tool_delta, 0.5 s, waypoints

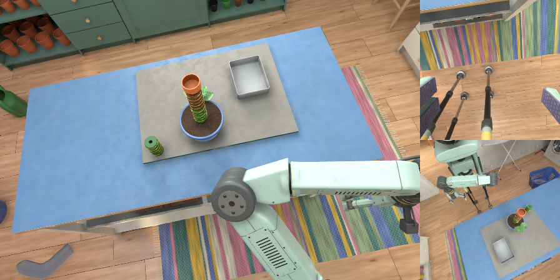R 349 715 107, 0 100 0, 100 0 4, 120. Base. Camera 899, -9 92 38, 99 10 0

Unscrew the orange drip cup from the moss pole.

R501500501500500500500 B567494616
